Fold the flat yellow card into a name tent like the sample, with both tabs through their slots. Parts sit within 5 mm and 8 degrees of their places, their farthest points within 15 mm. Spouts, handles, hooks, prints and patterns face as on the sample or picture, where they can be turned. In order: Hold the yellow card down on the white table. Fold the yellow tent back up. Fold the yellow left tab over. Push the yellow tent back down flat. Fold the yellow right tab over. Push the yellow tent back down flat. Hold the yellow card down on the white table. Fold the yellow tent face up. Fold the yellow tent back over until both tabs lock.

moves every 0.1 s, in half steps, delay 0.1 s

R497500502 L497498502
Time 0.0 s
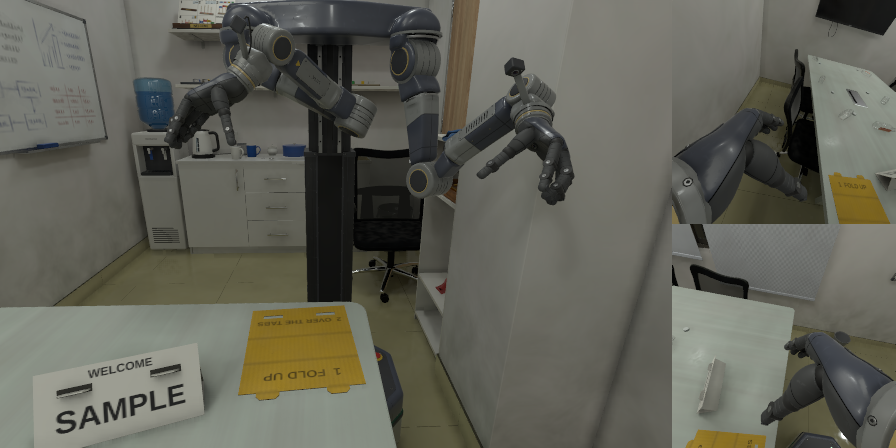C519 R435519417495588452401500510096t515488623i521606624m504606625r487607622l472604602e510510493 L570533393434568468454498589096t515512623i521394624m504394625r487393622l472396602e558549480

B503496503
B511486510
B519475518
R489504493 B523471521
L489500493 B519476518
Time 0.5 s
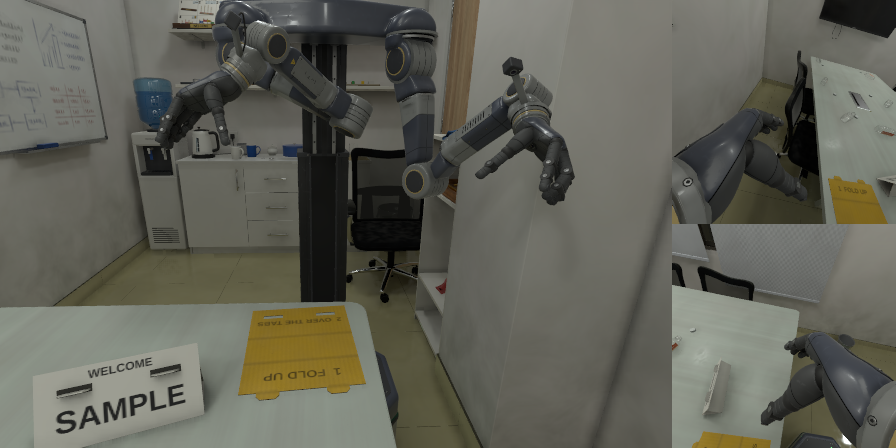C519 R431519407497588452400500505096t515488623i521606624m504606625r487607622l472604602e502510485 L567532389435568465450497587096t515512623i521394624m504394625r487393622l472396602e551550475

B510487509
hold
hold
hold
hold
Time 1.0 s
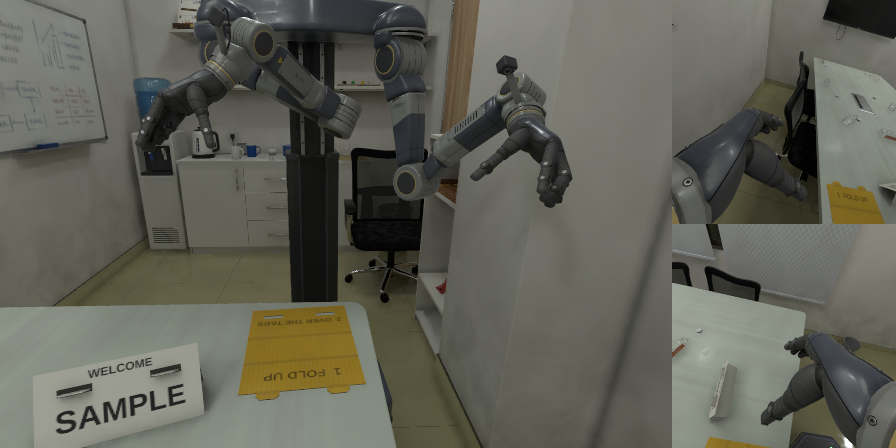C519 R430519404498587451400500504096t515488623i521606624m504606625r487607622l472604602e499510484 L567532388436567463448498586096t515512623i521394624m504394625r487393622l472396602e549550473

hold
hold
hold
hold
hold
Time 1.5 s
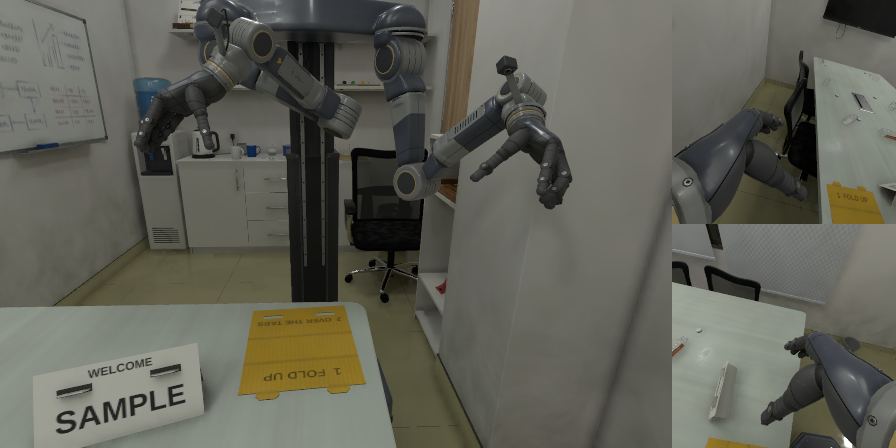C519 R430519403498588452400500504096t515488623i521606624m504606625r487607622l472604602e500510483 L566533387436568464449497586096t515512623i521394624m504394625r487393622l472396602e549549473

hold
Ri499500500m500496500
Ri497500500m500476497r500484501l500495502
Ri496500500m501449480r500456492l502471507
Ri495500500m502444456r502437465l506442492
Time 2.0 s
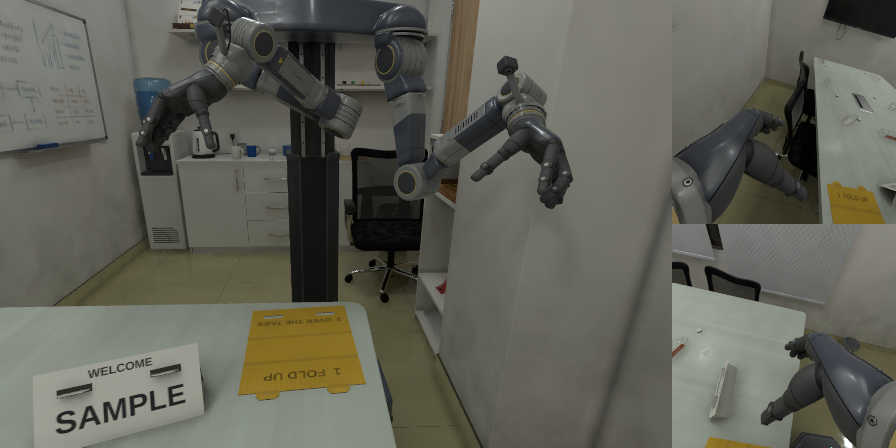C519 R430519403498588452400500504096t515488623i519606624m504591624r487598623l472601604e500510483 L566533387436568464449497586096t515512623i521394624m504394625r487393622l472396602e549549473

Rm502464456r503451448l507441464
Rm501487472r502477456l505465455
Rr501496479l501492465
Rm500499495r500500495l500500488
Rr500500498l501500498
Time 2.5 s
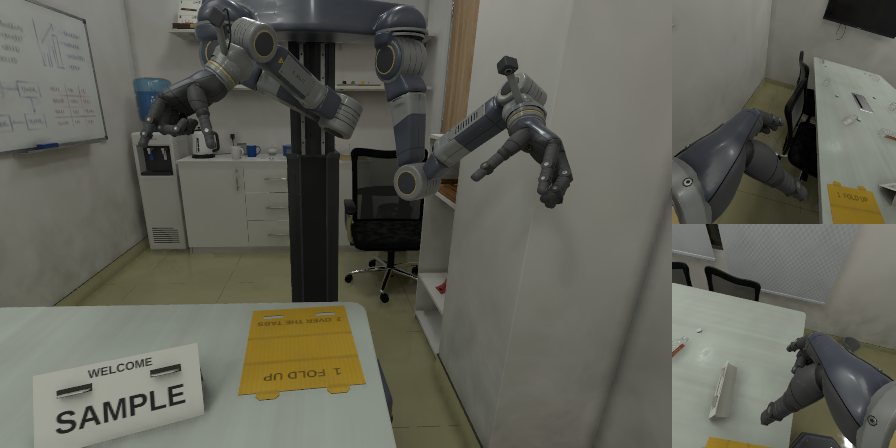C519 R430519403498588452400500504072t515488623i515605624m506544577r490539570l478539562e500510483 L566533387436568464449497586096t515512623i521394624m504394625r487393622l472396602e549549473

Rr500501496l501500497
Rr500500498l501500498
R497500500r500500498l500500498
R498498494497500502500r500500499l500500499
R497496487495498504500
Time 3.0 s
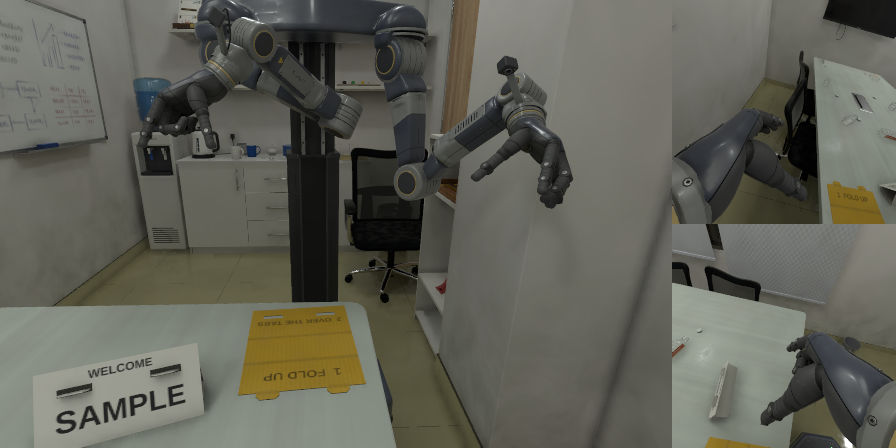C519 R430519402498587452400500504072t515488623i515605624m506543575r490540567l479539560e500510483 L566533387436568464449497586096t515512623i521394624m504394625r487393622l472396602e549549473

R500494480493498508500e498504501
R500494474490498510500e497502502
R503492468487496510500e494510499
R505492461486496511500e492514496
R507492454484494512500e492514496
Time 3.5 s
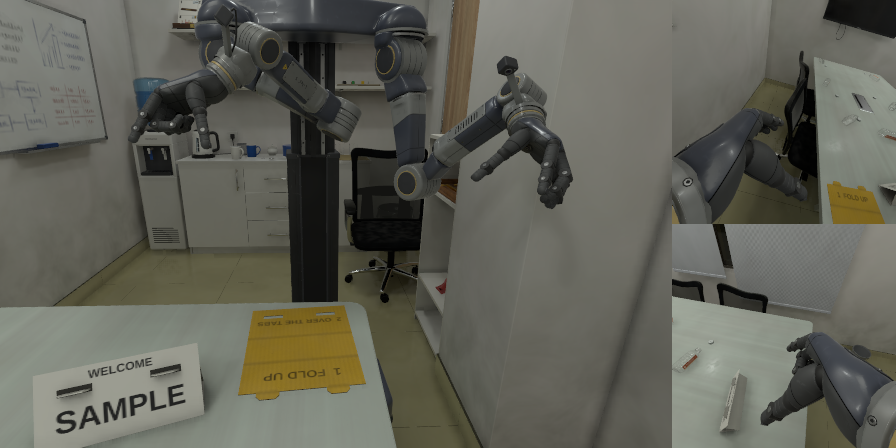C519 R431517393491582443400490501072t515488623i515605624m506543575r490540566l479539560e498513483 L566533387436568464449497586096t515512623i521394624m504394625r487393622l472396602e549550473

R512492447481492512500e490516497
R519492442479490512500e490518497
R525494438477488513500e489520499
R534500433474484512500e487520500
R543504431473480508500e486522501
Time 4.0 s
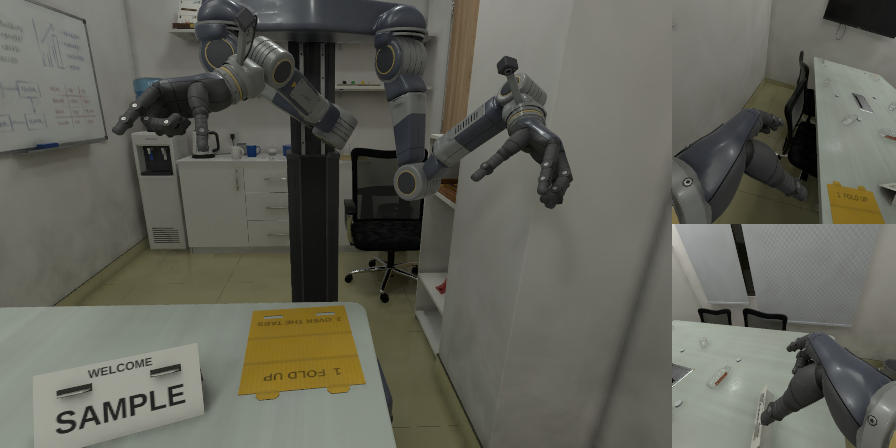C519 R436515377489569429402479495072t515488623i515605624m506543575r490540566l479539560e496517482 L566533387436568464449497586096t515512623i521394624m504394625r487393622l472396602e549549473

R553510431472476506500e484524499
R560518431472474504500e482526499
R570528433474470500500e480526498
R577538440475468497500e479526499
R585552447475464491500e477528500
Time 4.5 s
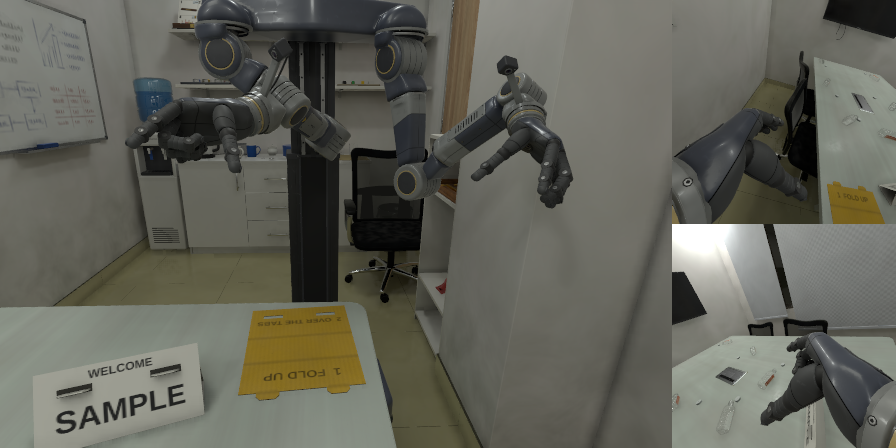C519 R457521356509547412407472476072t515488623i515605624m506543575r490540566l479539560e490525482 L566533387436568464449497586096t515512623i521394624m504394625r487393622l472396602e549549474

R593564453479460486500e476528498
R594576465484456479500e475528497
R595586479488454474500e473528498
R593594493491454469500e473528498
R592600507497452464500e471528495
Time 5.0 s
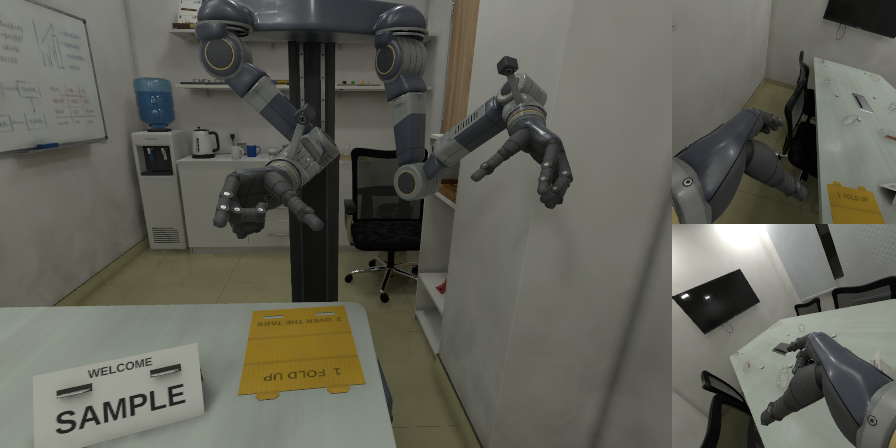C519 R485542347552527419419485443072t515488623i515605624m506543575r490540566l479539560e483533481 L566533387436568464449497586096t515512623i521394624m504394625r487393622l472396602e549550473

R584602521502450460500e469526493
R577596531505448461500e467526487
R572580538505444468500e460530481
R565550535505440486500e449534471
R549516520497446512500e452530464
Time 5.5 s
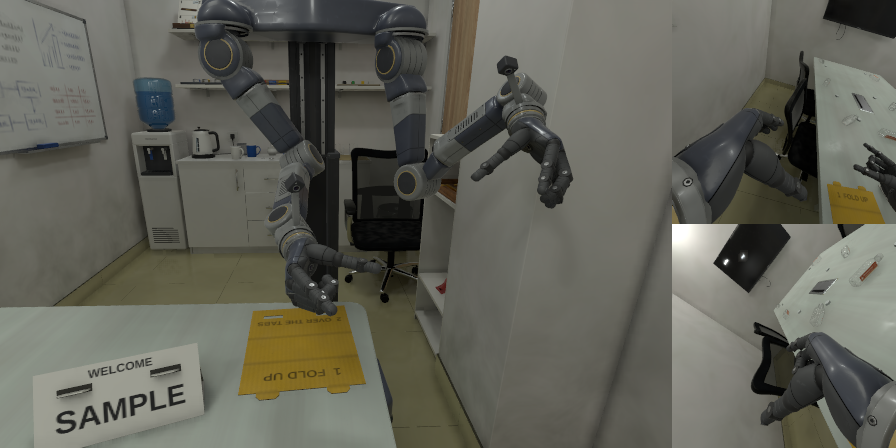C519 R508563356590509458457507410072t515488623i515605624m506543575r490540566l479539560e472541477 L567533387436568464449497586096t515512623i521394624m504394625r487393622l472396602e549549473

R531494507489456531500e459524464
R520484500483466541500e463518465
R513482497482472545500e468512469
R513480497480476543500e472510471
R519482498483478536500e475508471
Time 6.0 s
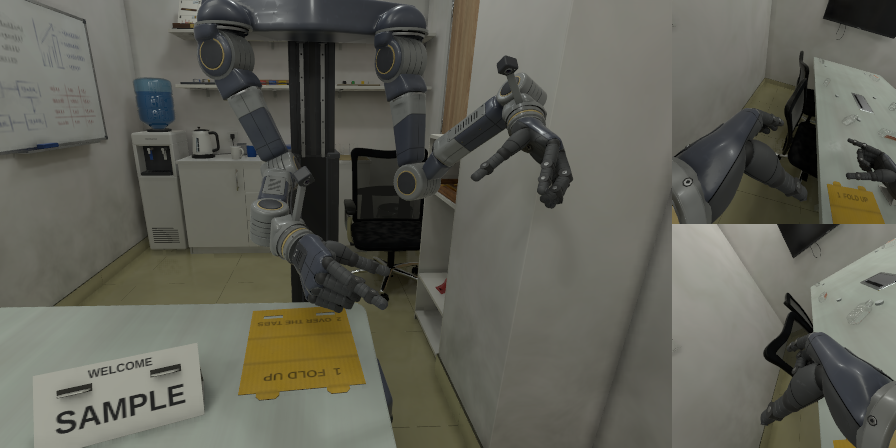C519 R514562358592536483487487402072t515488623i515605624m506543575r490540566l479539560e464545470 L566533387436568464449497586096t515512623i521394624m504394625r487393622l472396602e549549473

R527480502484480528500e479504470
R534474504484480522500e483500468
R541468504486478518500e486498465
R545466506487478515500e488496461
R546466507487478513500e488496461
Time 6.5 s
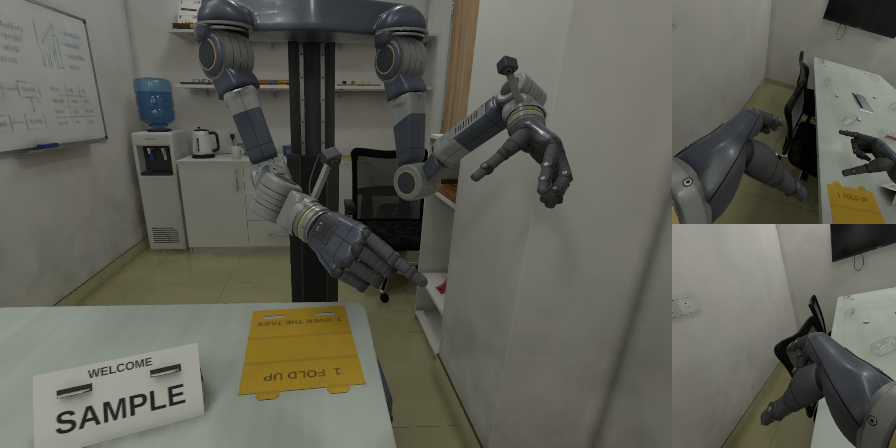C519 R525556359582557495514471405072t515488623i515605624m506543575r490540566l479539560e458546460 L566533387436568464449497586096t515512623i521394624m504394625r487393622l472396602e549549474

R543470507487478510500e487494460
R537476509489480511500e484492459
R530482509490480513500e482492461
R523492510489482516500e481492462
R516498511491482517500e478492462
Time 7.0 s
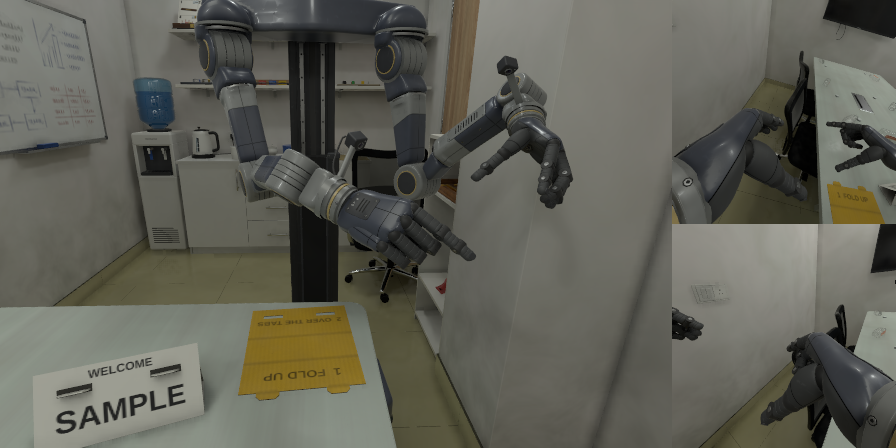C519 R534551361574567504536465414072t515488623i515605624m506543575r490540566l479539560e453544449 L566533387436568464449497586096t515512623i521394624m504394625r487393622l472396602e549550473

R510506510492484519500e475490464
R503514508492484519500e473490465
R496520508492484522500e471490466
R492526509493486523500e471490469
R486528508494488522500e472488471
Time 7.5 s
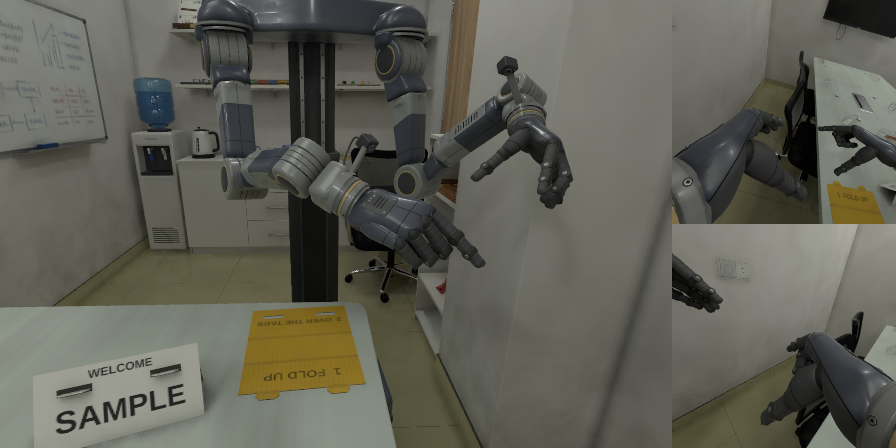C519 R535556363560579508554467422072t515488623i515605624m506543575r490540566l479539560e447542441 L566533387436568464449497586096t515512623i521394624m504394625r487393622l472396602e549550473

R482530506496488524500e472486471
R479530506496490524500e472486471
R475532507496490524500e472486474
R471532505497490525500e474484472
R470532503497492525500e475482474
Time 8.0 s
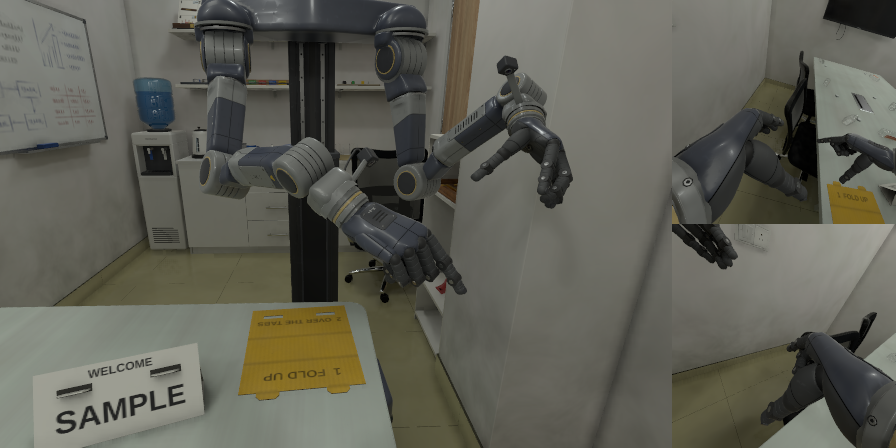C519 R528566364537592510569479431072t515488623i515605624m506543575r490540566l479539560e438538433 L566533387436568464449497586096t515512623i521394624m504394625r487393622l472396602e549550473

R467530503497494525500e476484476
R464530503498494524500e478484479
R464528500497494522500e478484479
R463526501497496522500e480484480
R462524499498498520500e481484485
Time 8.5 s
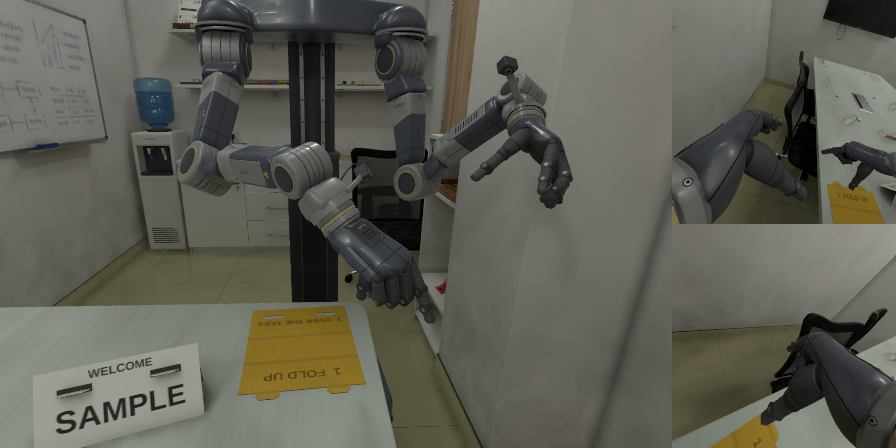C519 R519575364517598509575493434072t515488623i515605624m506543575r490540566l479539560e432535428 L566533387436568464449497586096t515512623i521394624m504394625r487393622l472396602e549550473

R463522498499498518500e483484485
R464522500499498518500e486486485
R466518499498498517500e486488488
R470516501498498514500e487490490 L498498501
R472514499499500511500e488490491
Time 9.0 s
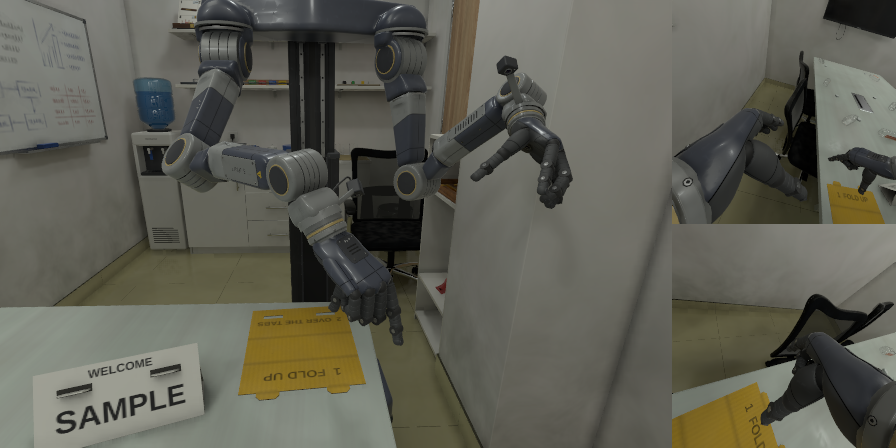C519 R508581363499600507577505436072t515488623i515605624m506543575r490540566l479539560e427531424 L566533387436568464449497586096t515512623i521394624m504394625r487393622l472396602e549550473

R477510500500500510500e492492493
R480508500501500507500e495492494
R486506501499500506500
R490502500
hold
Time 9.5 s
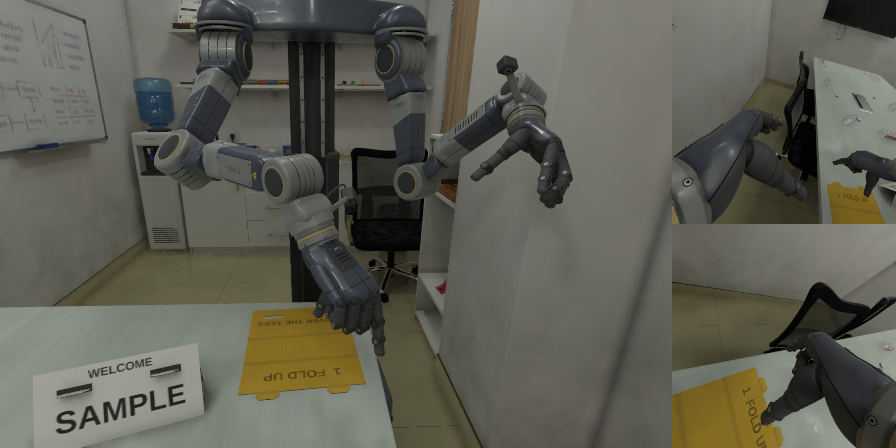C519 R503584363493599507576510436072t515488623i515605624m506543575r490540566l479539560e425530423 L566533387436568464449497586096t515512623i521394624m504394625r487393622l472396602e549549474

hold
R500500503
hold
hold
R498498504
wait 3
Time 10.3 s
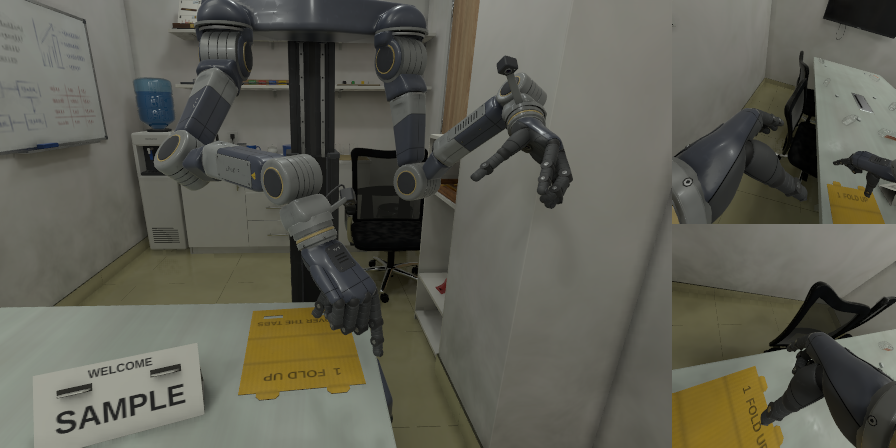C519 R503584363493599507576510436072t515488623i515605624m506543575r490540566l479539560e425530423 L566533387436568464449497586096t515512623i521394624m504394625r487393622l472396602e549549474

R498502501t500505502i500490502 L482512499498500497500
R497508502t500512501i500483498 L462526497495500496500
R498512504t500511501i500484497 L444538493492500496500
R497514502t500511499i500487489 L433546492489502493500
R498516501t500509495i501488485 L425556492488502491500
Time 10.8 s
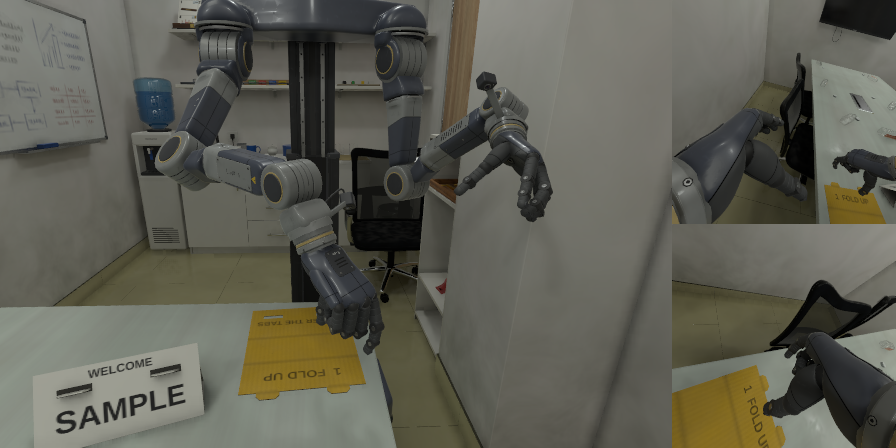C519 R502587363493599507576510436050t515500624i515586620m506543575r490540566l479539560e425531424 L555541385438568461449504586096t515512623i521394624m504394625r487393622l472396602e541552483

R498516501t500512488 L423562492488500491500
R500516503t500512484i500497493 L424564491488500491500
R500518503500500503500t500508488i500499498 L426566489488500491500
R500518503t500505500i501494498m500500499r500501499l500500499 L427570491488500491500
R500516500500500500500t500499500i500499499r500501500l500501500 L430574491487500493500
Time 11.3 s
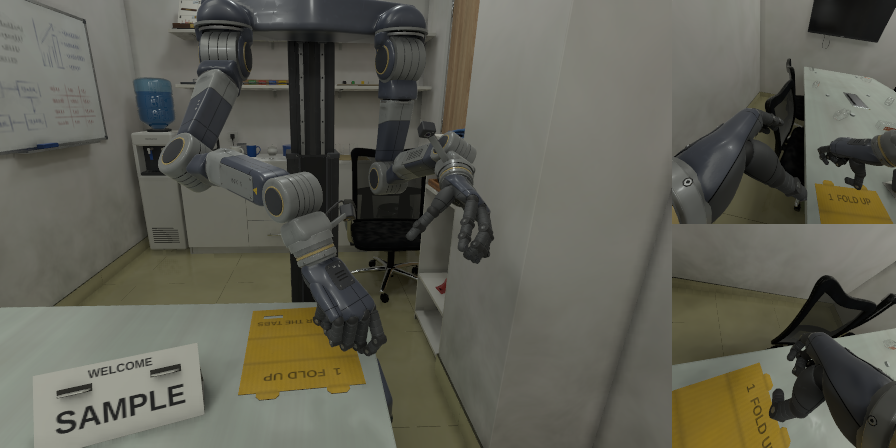C519 R502591363491599507576511436030t516515609i516577608m506543575r490540566l479539560e426532425 L537557382443569454451516585096t515512623i521394624m504394625r487393622l472396602e534552498

R500516500t500504498i500496499 L434576490487500493500
R500518503t501512494i501492498m500500497r500500498l500501498 L437576491488500491500
R500518503t500499499i500501500m500500501r500499500l500499500 L441580493488500491500
R498516501t500498498i499505501m500500501r500500501 L447580493487500493500
R498516501i499507502l500500501 L456570496488502494500
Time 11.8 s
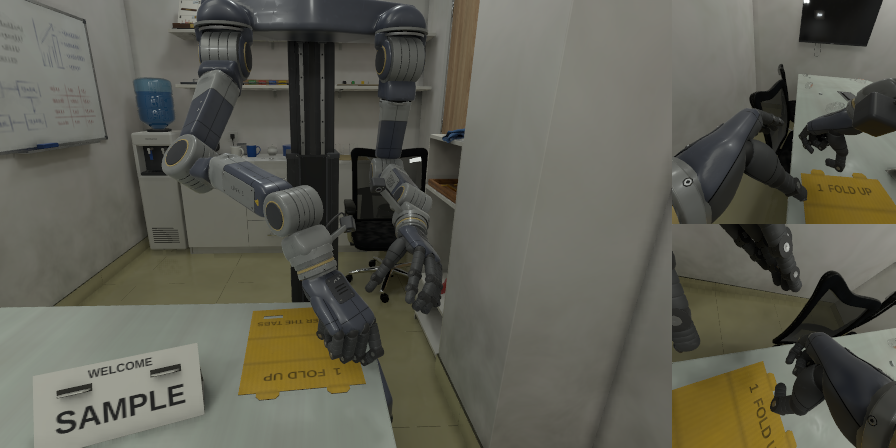C519 R502597363492599507576511436025t516519608i517573607m506543574r490540565l478539559e428532425 L518581378449567446453531583096t515512623i521394624m504394625r487393622l472396602e534551505

R500514503 L469558496492502496500
R500512503 L480544498495500496500
R498510501l501500500 L489530499
R500508500 L493520501496500498500e521502488
R501506502 L494516502496500498500e520502490
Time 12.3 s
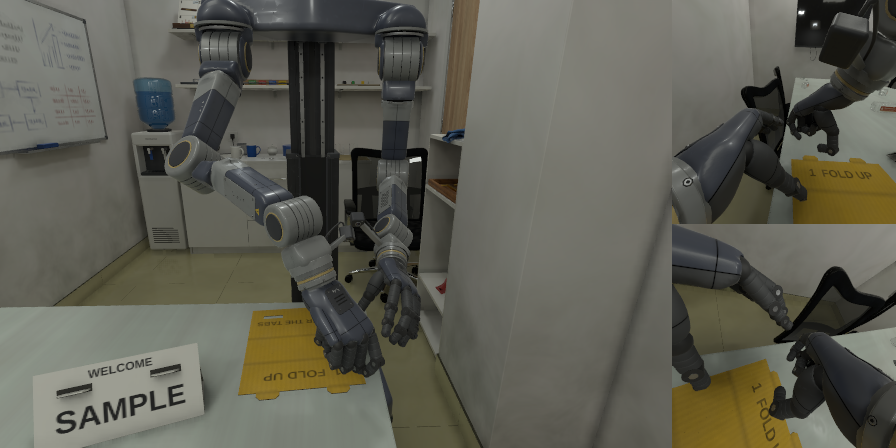C519 R502600363492599507576511436027t516518606i516576608m506544574r490540566l479539559e428533426 L513592377450566444455536582096t515512623i521394624m504394625r487393622l472396602e538552503

R500508503 L491514502e514502489
R500510503
R500510503
R498508501
R498506501
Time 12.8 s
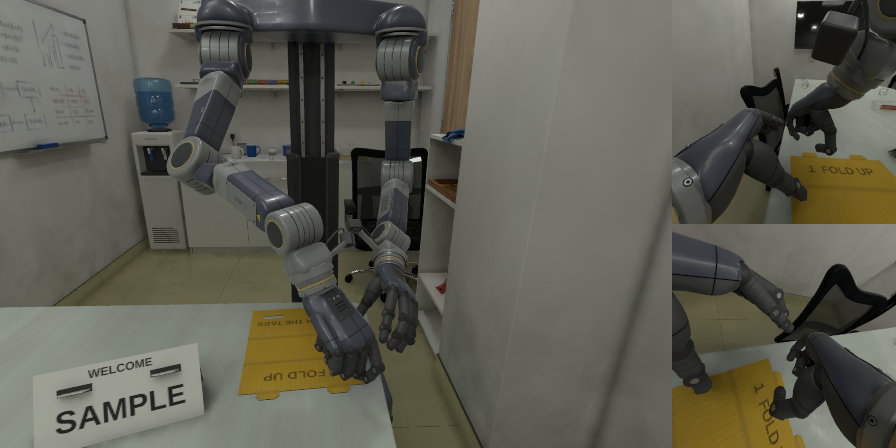C519 R502603363492599507576511436027t516518606i516576608m506544574r490541566l479539559e429533426 L512595377451566443455537581096t515512623i521394624m504394625r487393622l472396602e541552501

R500502503
hold
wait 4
L497498502
hold
hold
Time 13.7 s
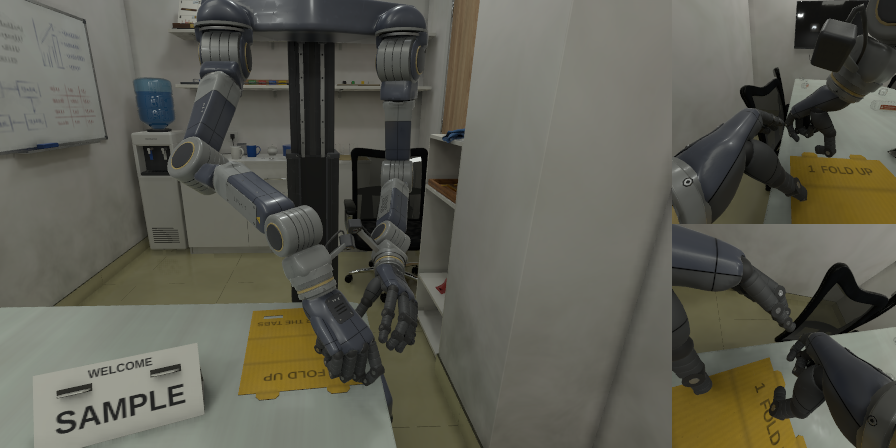C519 R502604363492599507576511436027t516518606i516576608m506544574r490541566l479539559e429533426 L512595377451566443455537581096t515512623i521394624m504394625r487393622l472396602e541552501

R500500503 L494510502499500498500
R500504503 L491524502
R500508503 L493526501
R498510504 L496522501
R498512504 L500522503
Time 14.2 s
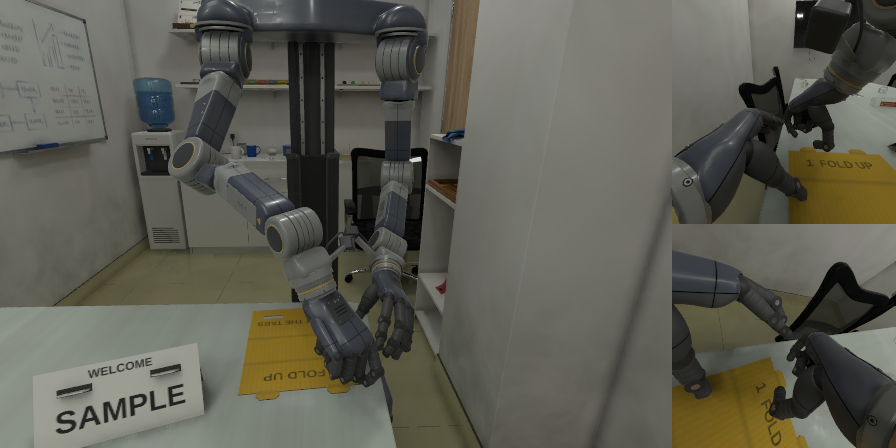C519 R502605363492599507576511436027t516518606i516576608m506544574r490541566l479539559e430534426 L510599377451566442455538581096t515512623i521394624m504394625r487393622l472396602e540552500

R498512504 L504522502
R499510506 L508524504
R498510504 L509532505
R498508501 L506536505t492500500
R499506498 L505540504
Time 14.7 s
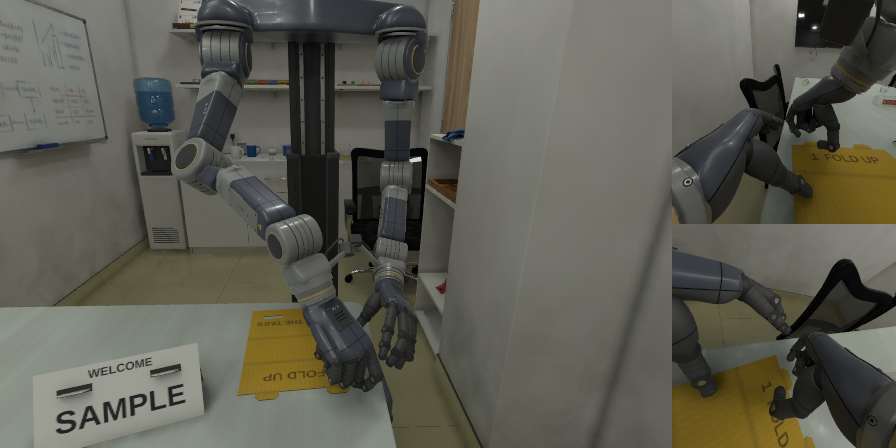C519 R502608364492599507576511436027t516518606i516576608m506544574r490541566l479539559e431534427 L512603377450565442454537581096t525512623i521394624m504394625r487393622l472396602e540552498

Lt484501499
L496532501t481502499
L497528500t478504499
Lt475504499
Lt473504498
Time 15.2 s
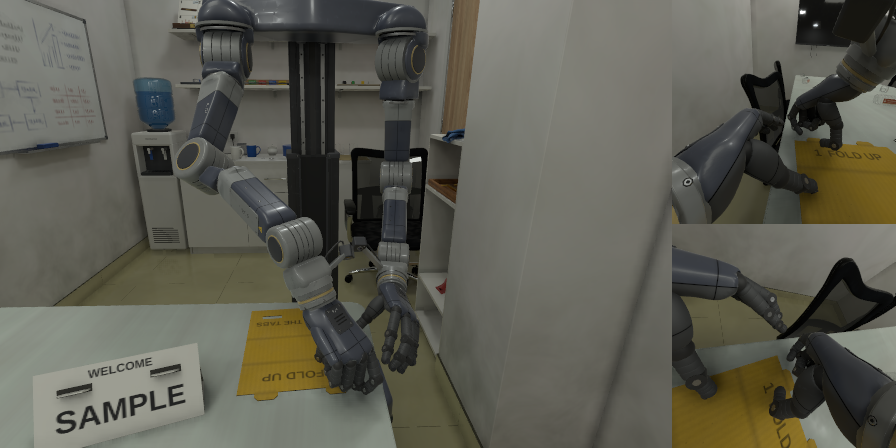C519 R502609364492599507576511436027t516518606i516576608m506544574r490541566l479539559e431534427 L513605378448564443454535582096t532510623i521394624m504394625r487393622l472396602e539552498

R498500501 Lt472505497
R497504502 Lt469505496
R495510506e494500499 Lt467505495
R495510509 Lt465504494
R499506511 Lt465505494
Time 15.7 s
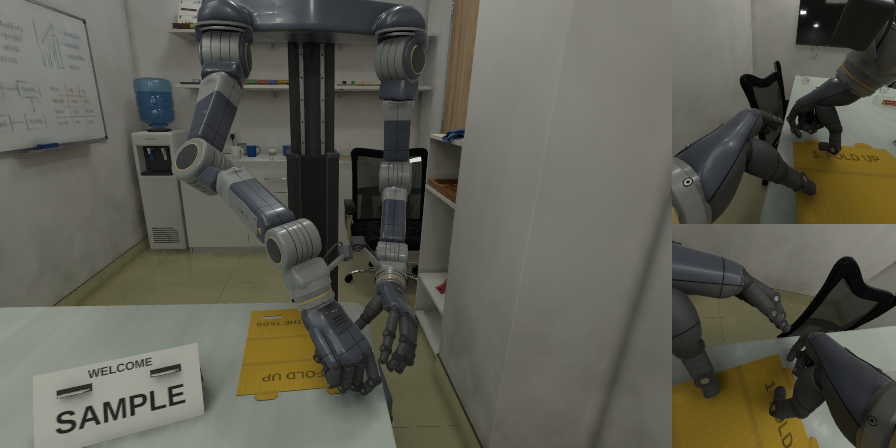C519 R501610365492599507576511436027t516518606i516576608m506544574r490541566l479539559e430534427 L512604377448564443453535581096t529511624i521394624m504394625r487393622l472396602e539552498

R501502512
R500500510 Lt467505494
R499496508
R499490508 Lt466505494
R502484509500496503500 Lt469505494
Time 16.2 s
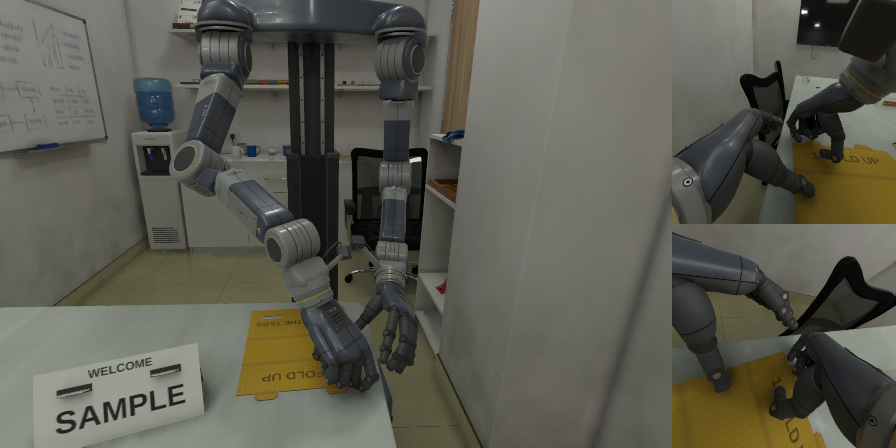C519 R501610367492599507576510436029t516518606i516579608m506544574r490541566l479539559e428536429 L512604377448564443453534581096t527512623i521394624m504394625r487393622l472396602e539552497

R502478509496490505500 Lt467505494
R501472512495482509500i501496498 Lt465504494
R497466510491474512500i500499499 Lt467505494
R497464512488470514500 Lt465505493
R495466519487468515500 Lt463504492
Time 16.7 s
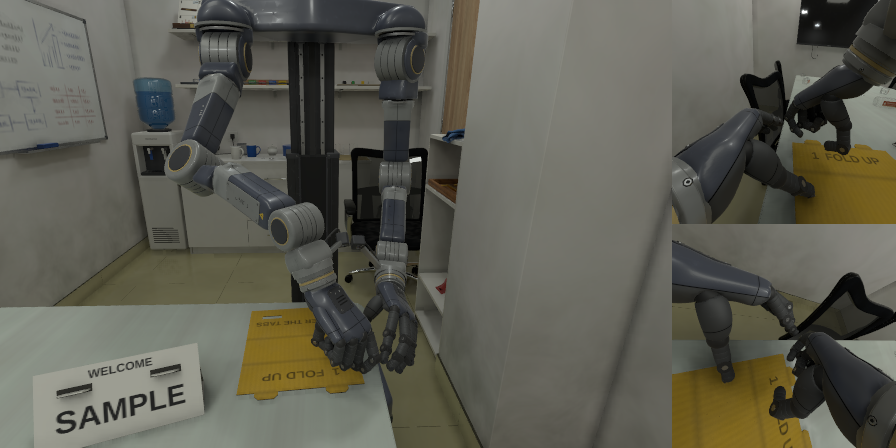C519 R501602370484599499584513448027t516518606i516576607m506544574r490541566l479539559e425535428 L512604377448563443453534581096t526513623i521394624m504394625r487393622l472396602e539552497

R496468524487468515500
R496472528488468514500 Lt466505492
R497478532487468513500e478498502 Lt464504492
R497482535486468511500
R494490538489476509500
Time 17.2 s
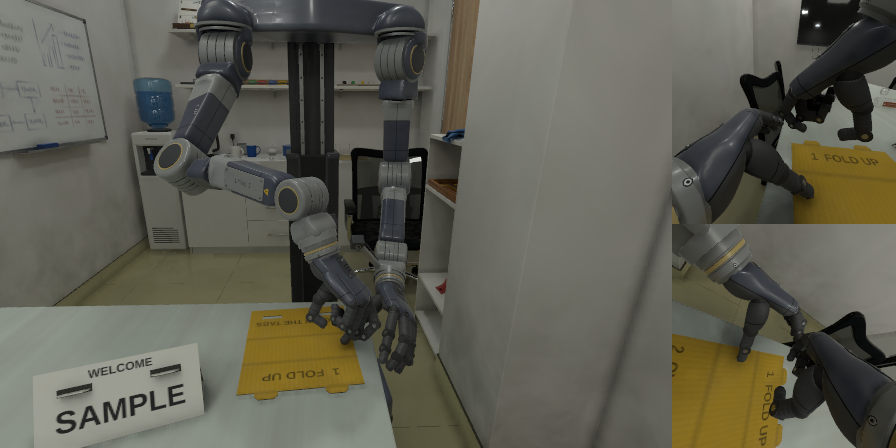C519 R499595376475595481594519471027t516518606i516576607m506544574r490541566l479539559e420535429 L512604377448563443452534581096t525513623i521394624m504394625r487393622l472396602e539552497

R493498541 Lt465504492
R495504539 Lt466504492
R497510538
R496502534
R496484531 Lt465504492
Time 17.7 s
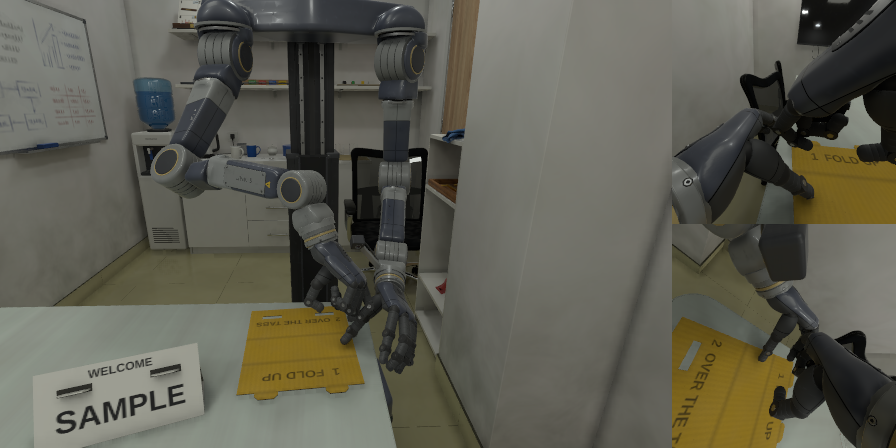C519 R497595387474593474596521480027t516518606i516576607m506544574r490541566l479539559e415539437 L512604376448563443452534581096t525513623i521394624m504394625r487393622l472396602e539552497

R496468511499500498500 Lt466504492
R492460481498500494500 Lt469505493
R490464452500500490500 Lt470505493
R488474433499500488500e488476471 Lt468505493
R487488421499500488500 Lt471505494
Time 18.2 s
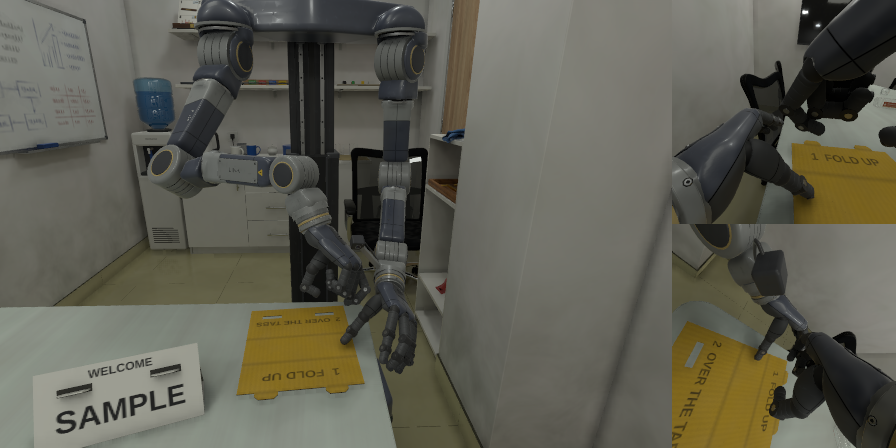C519 R496587385478594473596516479027t516518606i516576607m506544574r490541566l479539559e413538436 L512604377448563443452534581096t525513623i521394624m504394625r487393622l472396602e539552497

R483502417497500487500 L507536509t469505494
R485520425497500487500 Lt470505494
R487536441496500488500 Lt471505495
R491546462497500490500 Lt472506495
R492548483498500491500
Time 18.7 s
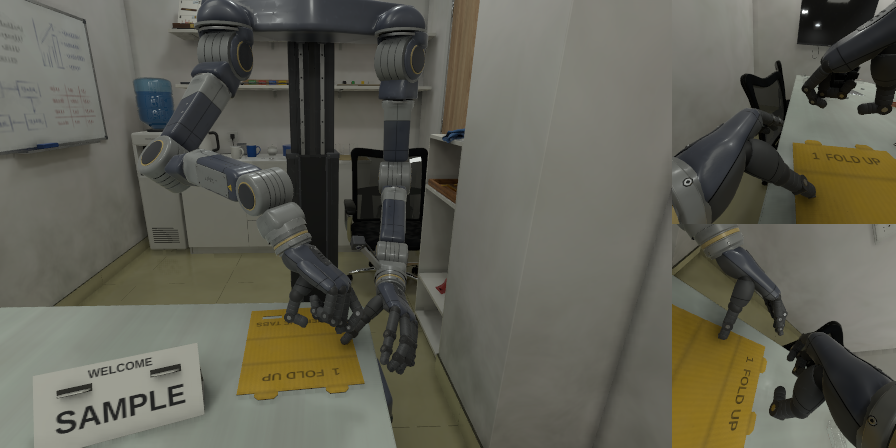C519 R493589365489595471598505479027t516518606i516576607m506544574r490541566l479539559e412534431 L512604377448564443452534581096t527513623i521394624m504394625r487393622l472396602e539552497

R496534495498500494500
R498516501
Lt472506495
Lt471506495
R500500500
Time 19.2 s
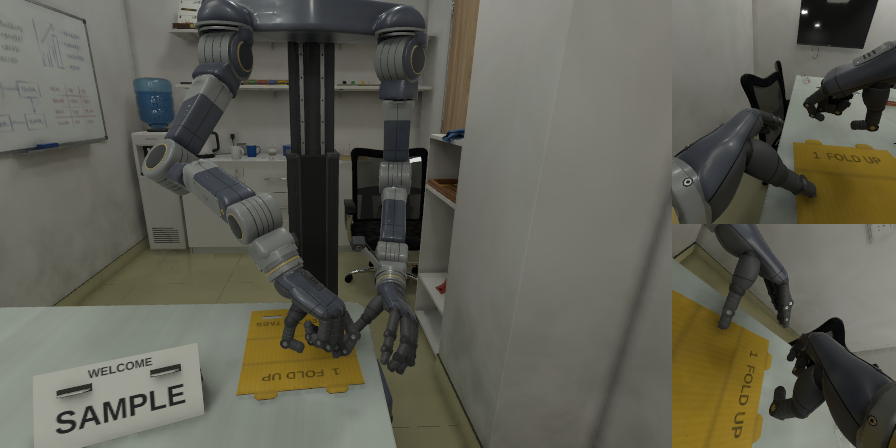C519 R492597362493595470598500479027t516518606i516576607m506544574r490541566l479539559e413535432 L513604377448564443453534581096t528513623i521394624m504394625r487393622l472396602e539552497

R502502496503504500500 Lt469506494
R507504489506510498500
R513508485509516498500 Lt468506494
R519514482514520499500
R523518484516524498500
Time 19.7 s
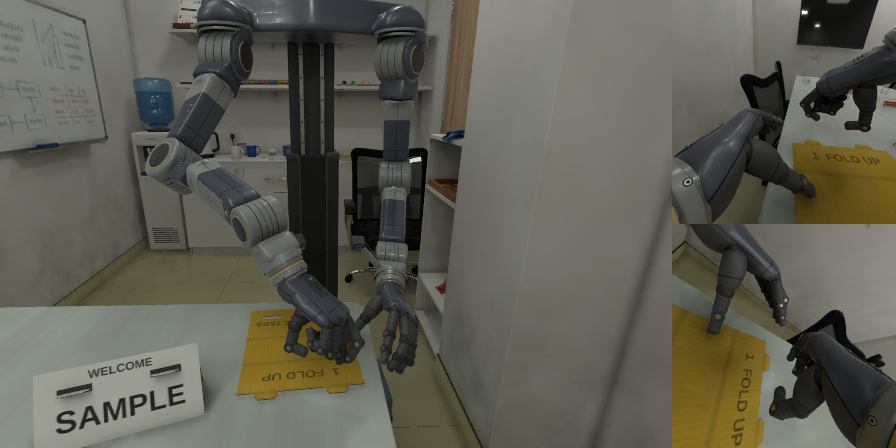C519 R494598360492597476596501470027t516518606i516576607m506544574r490541566l479539559e416535430 L512604377448563443453534581096t527513623i521394624m504394625r487393622l472396602e539552497

R524522489518528496500
R523526497519528498500
R521526507519528498500
R517522515518528496500
R511520517515524496500
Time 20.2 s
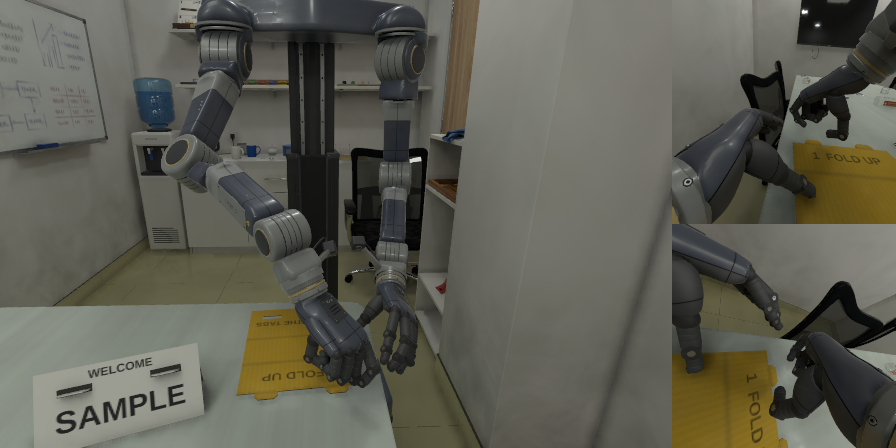C519 R500605360490599496585507447027t516518606i516576607m506544574r490541566l479539559e427532425 L512604377448564443453534581096t528513623i521394624m504394625r487393622l472396602e539552497

R508516517512520499500
R505510514510514500500
R502506509507510499500 Lt468506494
Re498496497
hold
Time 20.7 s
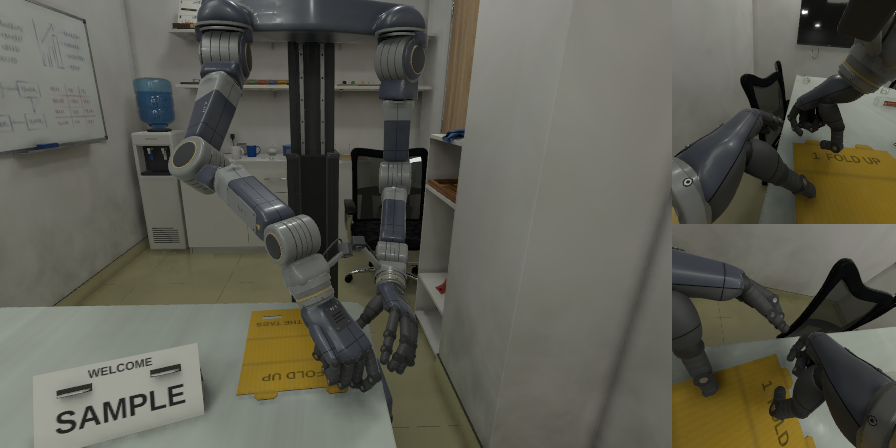C519 R501608364491599507576511436027t516518606i516576607m506544574r490541566l479539559e430533426 L512604377448564443453534581096t528513623i521394624m504394625r487393622l472396602e539552497

hold
R500500500
Lt467505494
hold
R502502499 Lt466505493
hold
Lt465505493
Lt465504493
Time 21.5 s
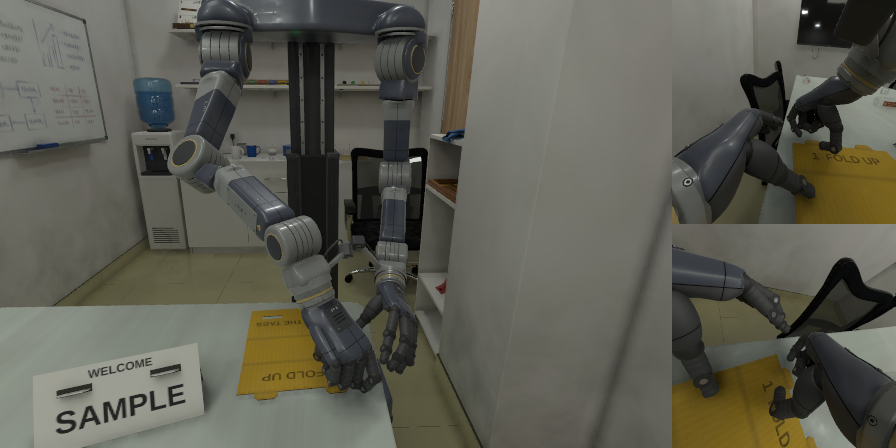C519 R502608364491599507576511436027t516518606i516576607m506544574r490541566l479539559e430533425 L512604377448563443452534581096t526513623i521394624m504394625r487393622l472396602e539552497

hold
hold
R500510503 Lt466504493
R499518508
R499514511
R499506511 Lt467504493
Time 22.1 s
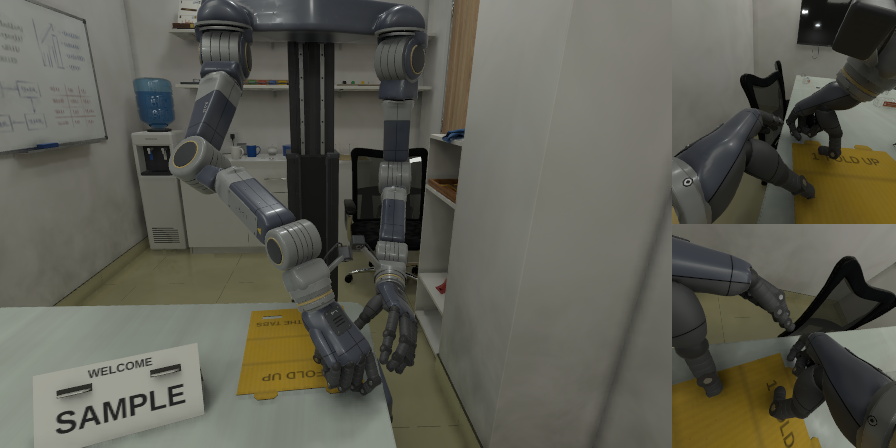C519 R501611365491599507576511436027t516518606i516576607m506544574r490541566l479539559e430534426 L512604377448563443452534581096t526513623i521394624m504394625r487393622l472396602e539552497

R499502511
R500500510i500500501 Lt467504494
R501494507
R501486507500498500500 Lt468504494
R502480509497494502500 Lt468504494
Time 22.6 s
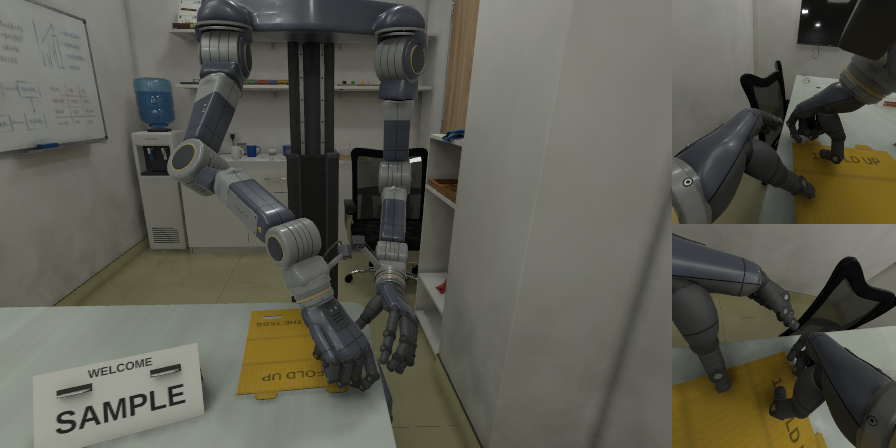C519 R501609367491599506576511436028t516518606i516578608m506544574r490541566l479539559e428535428 L512604377448564443452534581096t527513623i521394624m504394625r487393622l472396602e539552497

R501476512495486506500 Lt469504494
R501470514494478512500 Lt470504495
R501466517491470515500i501497499 Lt466503494
R501466524489466516500i501496498
R501468530488466514500i501495498
